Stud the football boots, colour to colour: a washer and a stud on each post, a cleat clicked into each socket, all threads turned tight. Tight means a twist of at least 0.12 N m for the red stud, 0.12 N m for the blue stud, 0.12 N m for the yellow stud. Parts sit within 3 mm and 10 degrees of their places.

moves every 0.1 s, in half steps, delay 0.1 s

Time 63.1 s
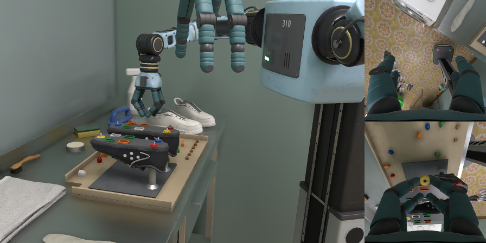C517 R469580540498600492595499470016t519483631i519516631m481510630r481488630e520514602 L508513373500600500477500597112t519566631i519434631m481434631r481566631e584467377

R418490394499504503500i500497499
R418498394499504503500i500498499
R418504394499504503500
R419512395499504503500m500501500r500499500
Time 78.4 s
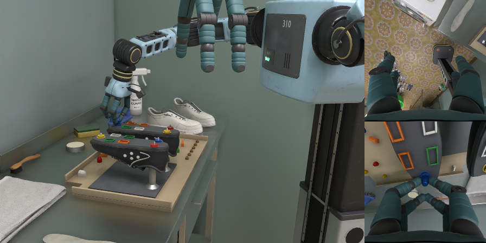C517 R446584541479597514444500417010t518487630i519513630m481505628r481494627e506518589 L508513373500600500477500597112t519566631i519434631m481434631r481566631e584467377

R514502510503634501500
R516502509500634500500
R518502505500636500500
R518502502500636500500
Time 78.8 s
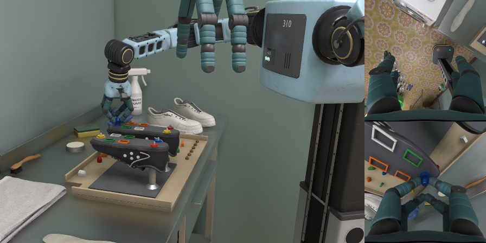C517 R448584543495597525402500479010t518486630i519513630m481505628r481494627e503520584 L508513372500600500477500597112t519566631i519434631m481434631r481566631e584467377

R518502498502634499500e483508471
R517502496502634499500e487506477
R515500494502634499500
R515500490500634500500
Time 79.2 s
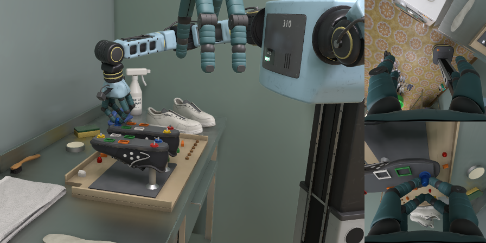C517 R451584542514597522416500554010t518486630i519513630m481505628r481494627e501522581 L508513372500600500477500597112t519566631i519434631m481434631r481566631e584467377

R512502489499634498500
R510502486499634498500
R507502486499636498500
R504502485499636498500
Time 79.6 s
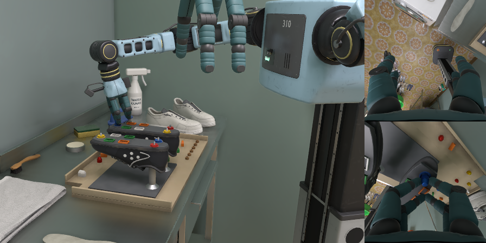C517 R453584539525597506477500597010t518487630i519513630m481505628r481494627e502524582 L508513372500600500477500597112t519566631i519434631m481434631r481566631e584467377

R500502486499634498500e516504523
R497500485499628498500e518500526
R498502489499592498500
hold
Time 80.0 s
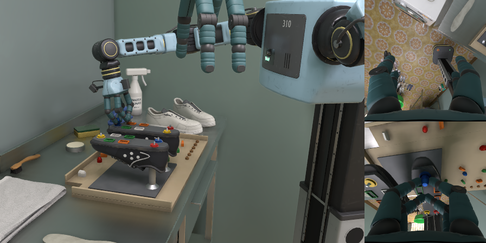C517 R453584536522597487550500587010t518487630i519513630m481505628r481494627e505524586 L508513372500600500477500597112t519566631i519434631m481434631r481566631e584467377

hold
hold
R503500501
hold
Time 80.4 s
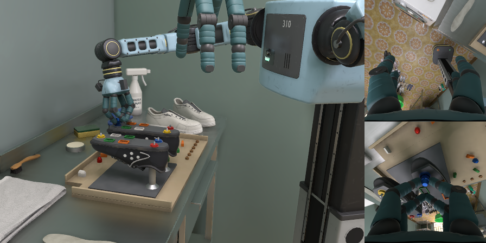C517 R453584536520597484562500579010t518487630i519513630m481505628r481494627e505524587 L508513372500600500477500597112t519566631i519434631m481434631r481566631e584467377

Rt500510496i499484493m500489494r500511494
R500502500t500501500i500501500m500499500r500499500
R502502503500476500500t500498500i500502500m500502500r500498500
R504500507500434500500t500497500i500502500m500503500r500498500
R508500512500396500500t500498500
R507498514501374502500m500501500
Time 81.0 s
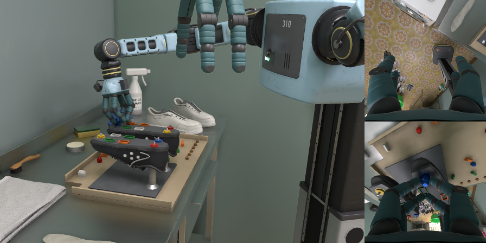C517 R453585537523597489544500590016t518484630i519516631m481507628r481492628e504525584 L508513373500600500477500597112t519566631i519434631m481434631r481566631e584467377

R504498517501368502500t500501500e480488475
R501496516499366503500
R500496517498366501500m500504501r500497501
R496498515498364501500
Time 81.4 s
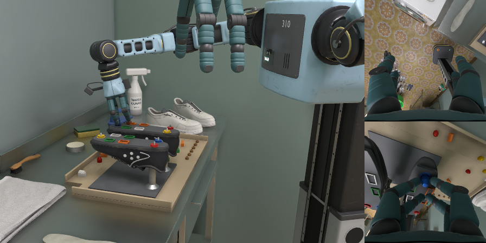C517 R453585539523597507471500596016t518484630i519517630m481508628r481491628e501523582 L508513372500600500477500597112t519566631i519434631m481434631r481566631e584467377

R493498514498364501500
R491498511498364501500
R488498511498366501500r500499500e507488514
R486498507498366501500e510488518
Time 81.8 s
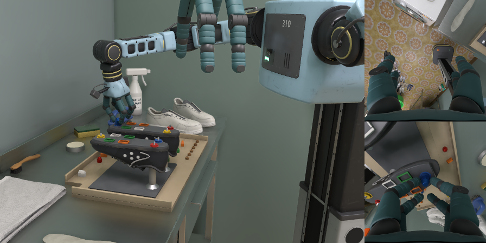C517 R451584542511597520412500547016t518484630i519517630m481511629r481489629e502522583 L508513372500600500477500597112t519566631i519434631m481434631r481566631e584467377

R486498505498366501500e512486521
R486498500498366501500e513486523
R486498497498364501500
R487498495499364498500
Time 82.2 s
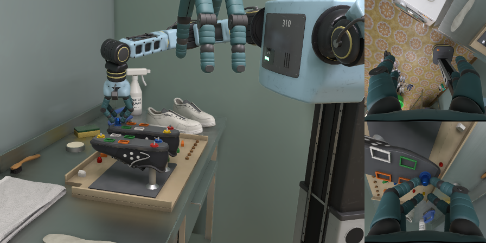C517 R448584542494598521404500471016t518484630i519517630m481512629r481488629e504520587 L508513372500600500477500597112t519566631i519434631m481434631r481566631e584467377

R489498491499364498500
R490498490499366498500
R494498487499366498500
R497498485499366498500
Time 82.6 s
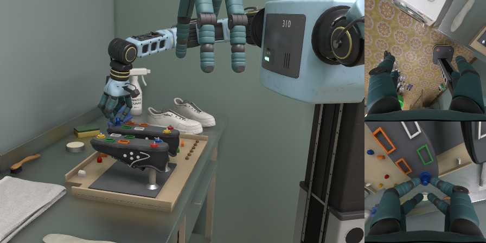C517 R445584540482598510452500412016t518484630i519517630m481512629r481488629e508519591 L508513373500600500477500597112t519566631i519434631m481434631r481566631e584467377

R500498483499366498500e513490515
R503496483500364500500
R506496484500364500500
R509496484500364500500
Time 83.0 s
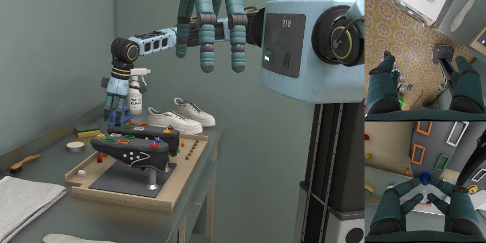C517 R445584537481598495528500404016t518484630i519517630m481512629r481488629e510518593 L508513373500600500477500597112t519566631i519434631m481434631r481566631e584467377

R511498488500366500500
R515498490502366499500
R516498492502364499500
R518498495502364499500t500499500m500502501r500498501e484498484
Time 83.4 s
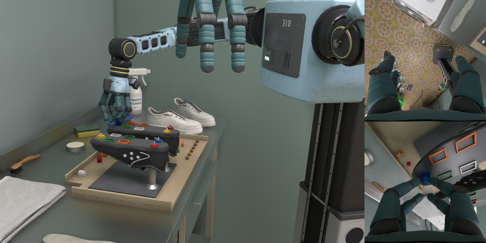C517 R447584535491598484587500451016t518484630i519517630m481512629r481488629e510518593 L508513373500600500477500597112t519566631i519434631m481434631r481566631e584467377

R519498497500364500500e483496482
R520498501501366502500
R518496502501388502500i500501501m500503501r500497501
R511498502501430502500
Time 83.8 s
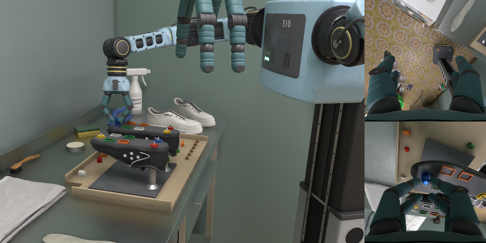C517 R450583534505598483596500526017t518483630i519517630m481513630r481487629e507518590 L508513373500600500477500597112t519566631i519434631m481434631r481566631e584467377

hold
R504500502500490500500t500499501m500502501r500498501
Rm500502501r500498501
Rm500502501r500498501
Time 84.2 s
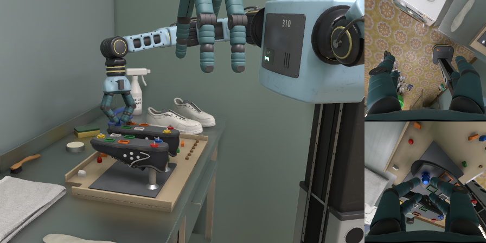C517 R451583534508598485588500547019t518483631i519518631m481516631r481484630e507518590 L508513373500600500477500597112t519566631i519434631m481434631r481566631e584467377

R503498501t501505500i500494500m500496500r500503501
Rm500495500r500504500
Rt500505500r500505500
Rt500507497i500488495m500490496r500510496
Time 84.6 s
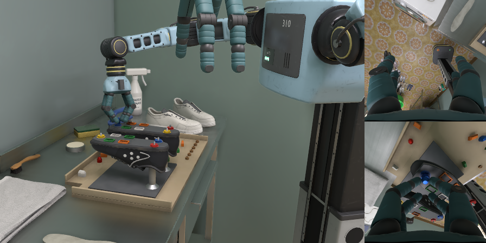C517 R451583534508598484588500547013t519486632i519515632m481513631r481487631e507518590 L508513373500600500477500597112t519566631i519434631m481434631r481566631e584467377

Rt500515492i500475486m500478488r500522488
R500500500t500517491i500472484m500476486r500524486
R500504500500508500500t500511495i500480490m500488493r500512493
R494504499500546500500t500506497i500487494m500494497r500506497
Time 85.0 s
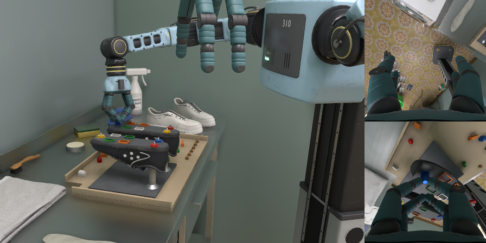C517 R451583534508598484589500546007t519489630i519512630m481505628r481494628e507518590 L508513373500600500477500597112t519566631i519434631m481434631r481566631e584467377

R489504498500588500500t500502499i500493497m500501500r500499500
R484502498500622500500t500502500i500495498m500502501r500498501
R482502502500636500500e512496514
R483502507500642500500e511496512
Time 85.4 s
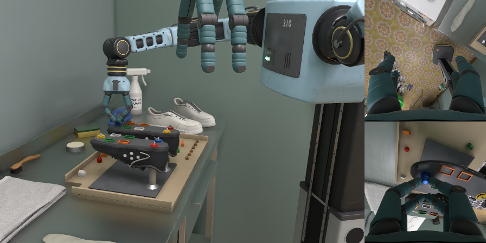C517 R449583534498599483599500489010t518487630i519513630m481507629r481492629e508518592 L508513372500600500477500597112t519566631i519434631m481434631r481566631e584467377

R485502510498642501500e504494507
R487502513498644501500
R490502517498644501500
R492502517498644501500
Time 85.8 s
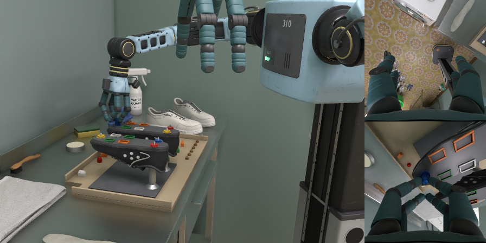C517 R446583536486599490560500420010t518487631i519513630m481508629r481492629e509517593 L508513372500600500477500597112t519566631i519434631m481434631r481566631e584467377

R496504519500644500500
R499504520500644500500
R505502521500644500500e487504485
R508502519500644500500e486502483
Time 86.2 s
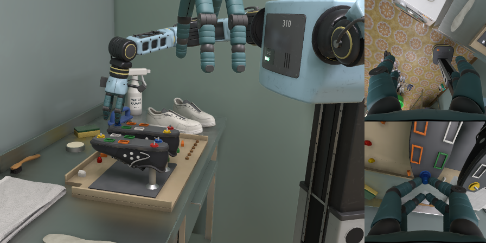C517 R445583539484599503482500402010t518487631i519513630m481508629r481492629e508518591 L508513373500600500477500597112t519566631i519434631m481434631r481566631e584467377

R512502518501644502500e485504481
R516504516501644502500e484504480
R518504512501644502500e483504478
R520502508500642500500
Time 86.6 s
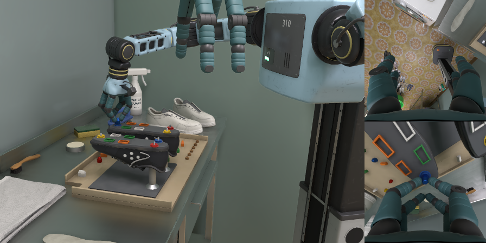C517 R447584542491599514415500447010t518487631i519513630m481508629r481492629e506519588 L508513373500600500477500597112t519566631i519434631m481434631r481566631e584467377

R521502505502642499500
R521504503502644499500
R521502498502644499500
R520504494502644499500
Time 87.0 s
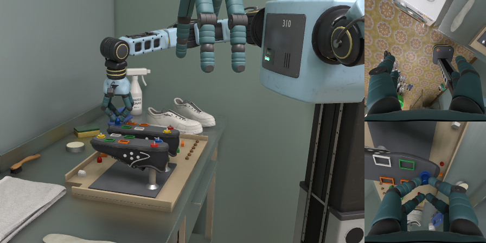C517 R450584542505599516403500525010t518487631i519513630m481508629r481492629e504520585 L508513373500600500477500597112t519566631i519434631m481434631r481566631e584467377

R519504489500644500500e497510492
R515504487500644500500e496506493
R513502484502644499500e498502497
R509502482502644499500
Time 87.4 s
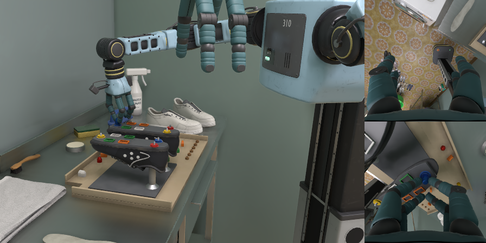C517 R453584540515599508453500588010t518487631i519513630m481508629r481492629e503521585 L508513373500600500477500597112t519566631i519434631m481434631r481566631e584467377

R505504482502644499500
R500504483500642500500
R499504484499636498500
R497502488499598498500
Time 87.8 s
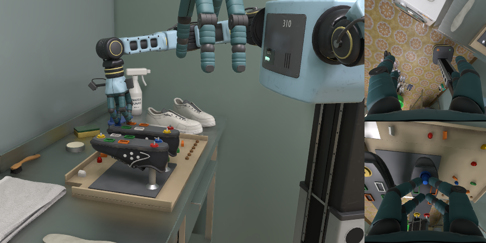C517 R453584537516599495532500595010t518487630i519513630m481508629r481492629e505523586 L508513372500600500477500597112t519566631i519434631m481434631r481566631e584467377

R498502494499554498500
hold
hold
hold
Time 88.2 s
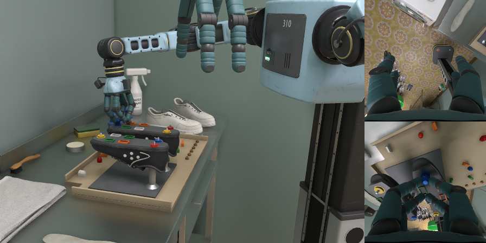C517 R453584536515598491553500585010t518487630i519513630m481508629r481492629e506523587 L508513373500600500477500597112t519566631i519434631m481434631r481566631e584467377

hold
Rt500501499i500497499
R503502501500492500500t499500500i500501500
R504502507500454500500t500498500i500502500m500502500r500498500
R508500512500410500500t500496500i500503500m500504500r500496500
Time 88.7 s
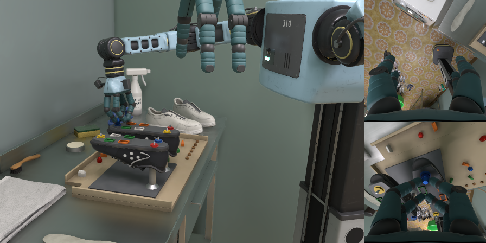C517 R453584536515599492547500588012t518487630i519515630m481508629r481492629e505523587 L508513373500600500477500597112t519566631i519434631m481434631r481566631e584467377

R506500515500378500500e487492485
R503500519500364500500e488492486
R499498520500360500500i500501500e489490488
R498498518500358500500e492492491
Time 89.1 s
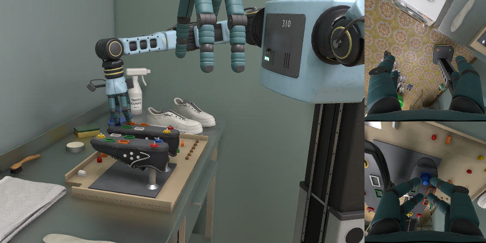C517 R453584539517599504476500597018t518483630i519517630m481511629r481488629e504522585 L508513372500600500477500597112t519566631i519434631m481434631r481566631e584467377

R494498516500358500500i500499500m500504501r500497501e493492493
R490498514500358500500i500500501m500505502r500496502e495492496
R489498512500358500500t501499501m500505502r500495502e498490501
R485498510500358500500i500501500
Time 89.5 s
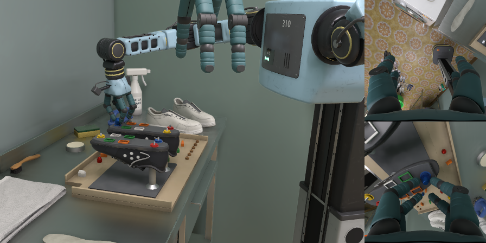C517 R451584542508599515412500548018t518483631i519517631m481515630r481485630e503520585 L508513372500600500477500597112t519566631i519434631m481434631r481566631e584467377

R485498506500358500500m500502501
R482500502500358500500
R484500498500358500500m500501500r500499500
R486500493500358500500m500501500
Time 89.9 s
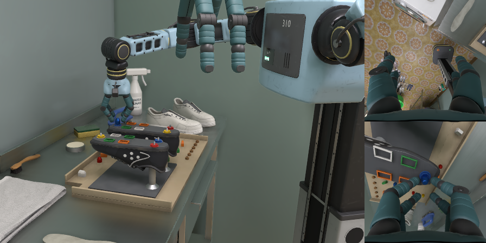C517 R448584542495599516405500468020t519482631i519518631m481517631r481483631e505520587 L508513373500600500477500597112t519566631i519434631m481434631r481566631e584467377

R487498492501358502500e512490518
R489498488501358502500e511488517
R493498486500358500500e515490519
R496498483500358500500e513494515
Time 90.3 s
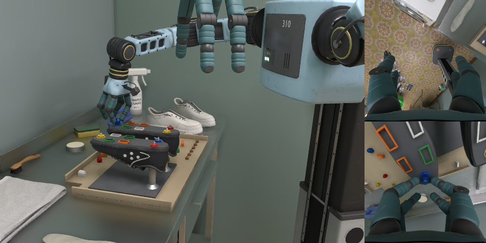C517 R445584540484599507459500409020t519482631i519518631m481518631r481482631e507518590 L508513373500600500477500597112t519566631i519434631m481434631r481566631e584467377

R500498483500358500500e512496514
R502498482498358501500e511498512
R506498484498358501500e503498505
R509500484498358501500
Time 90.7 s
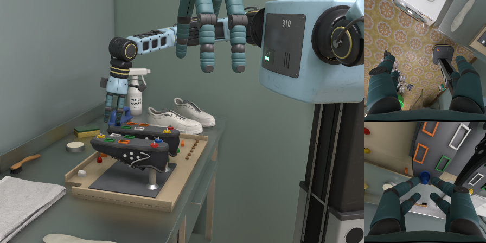C517 R445584537485599493538500408020t519482631i519518631m481518631r481482631e509517593 L508513373500600500477500597112t519566631i519434631m481434631r481566631e584467377

R513500487501356502500
R517498489501356502500
R519498492500358500500
R520498494498358501500
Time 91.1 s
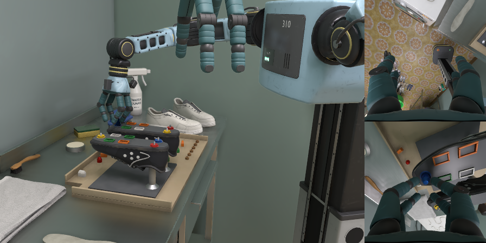C517 R447584534494599484594500466020t519482631i519518631m481518631r481482631e509518592 L508513373500600500477500597112t519566631i519434631m481434631r481566631e584467377

R522498500498358501500e483500482
R520498501498364501500e482496481
R516498502500402500500
hold
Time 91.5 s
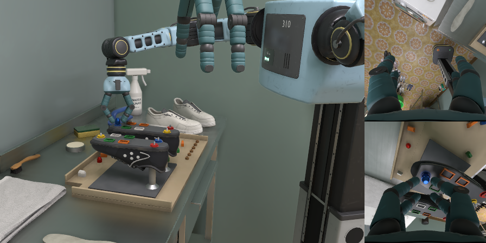C517 R451584534507598484592500539020t519482631i519518631m481518631r481482631e507518590 L508513373500600500477500597112t519566631i519434631m481434631r481566631e584467377

hold
hold
hold
hold
R501498502t500506500i500496500m500495500r500504500
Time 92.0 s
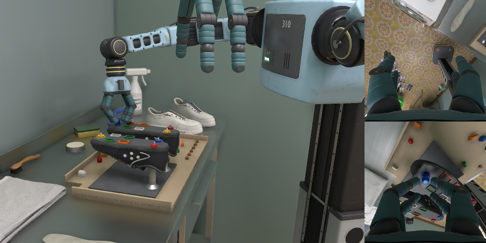C517 R451584534508598485588500547020t519482631i519518631m481518631r481482631e506518590 L508513373500600500477500597112t519566631i519434631m481434631r481566631e584467377

R502498503
Rt500505500i500496500m500495500r500504500
R502500503t500501500i500496500m500496500r500504500
R501502502t500507497i500492497m500492497r500507497
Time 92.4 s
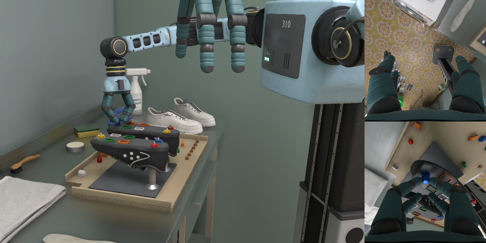C517 R451583534508598485588500547012t519486632i519515631m481513631r481487631e506518590 L508513372500600500477500597112t519566631i519434631m481434631r481566631e584467377

R501504502498506501500
R497504499498540501500t500508497i500492497m500494497r500506498
R492504498500578500500t500506498
R488502501500608500500
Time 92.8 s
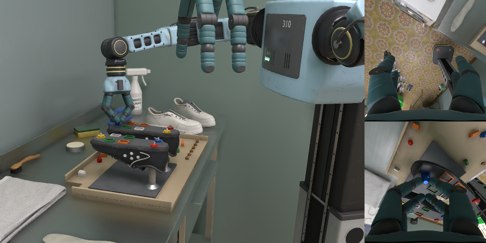C517 R450584534505598483595500530010t519488631i519514631m481507629r481493629e507518590 L508513372500600500477500597112t519566631i519434631m481434631r481566631e584467377

R485502503500622500500
R486502505500626500500
R486502507497626499500i500492497e508498509
R488502511498626501500e502496503
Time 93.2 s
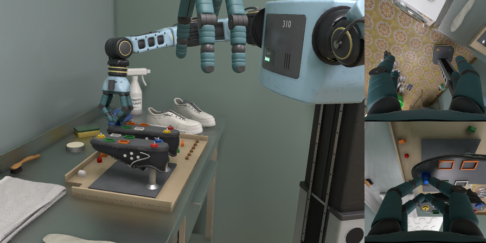C517 R447584534493599484592500461009t519488631i519514631m481507629r481493629e509518592 L508513372500600500477500597112t519566631i519434631m481434631r481566631e584467377

R489502512498628501500e501496502
R490502514500628500500e500498500
R494502516498628501500e498502497
R497502517498626501500e492500491
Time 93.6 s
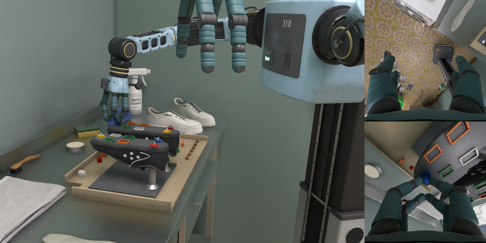C517 R445584537484598493543500410009t519488631i519514630m481507629r481493629e509517593 L508513372500600500477500597112t519566631i519434631m481434631r481566631e584467377

R500502517498626501500
R502502518500626500500
R505502518500628500500
R508504516500628500500
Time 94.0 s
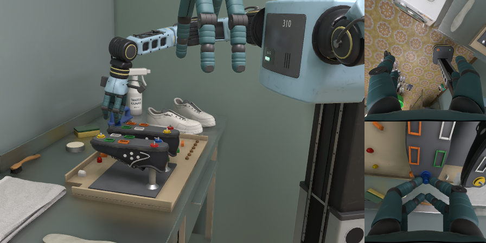C517 R445584540483598505472500404009t519488631i519514630m481507629r481493629e508518591 L508513373500600500477500597112t519566631i519434631m481434631r481566631e584467377

R510504515500620500500
R508502512500586500500
R504502507500548500500
hold
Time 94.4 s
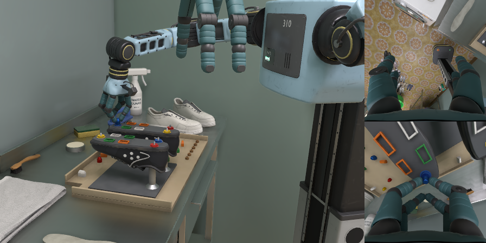C517 R446584542488599512427500432009t519488631i519514630m481507629r481493629e506519589 L508513372500600500477500597112t519566631i519434631m481434631r481566631e584467377

hold
hold
hold
R505502504501540502500
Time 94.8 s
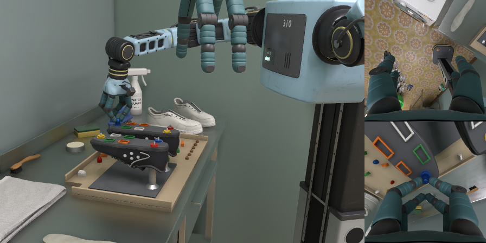C517 R446584542489599513425500434009t519488631i519514630m481507629r481493629e506519589 L508513372500600500477500597112t519566631i519434631m481434631r481566631e584467377

R511502505500580500500e488498486
R514504507500610500500
R516502506500620500500
R517502503500622500500
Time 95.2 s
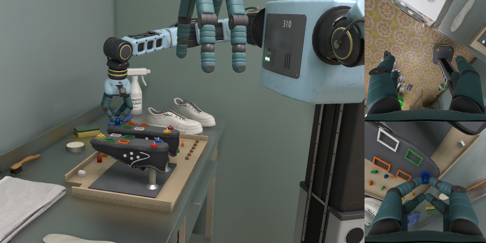C517 R448584543497599516402500479009t519488631i519513630m481507629r481493629e504519587 L508513372500600500477500597112t519566631i519434631m481434631r481566631e584467377

R517502500500622500500
R517502496500624500500
R515504494502624499500
R514502493502624499500e496508491
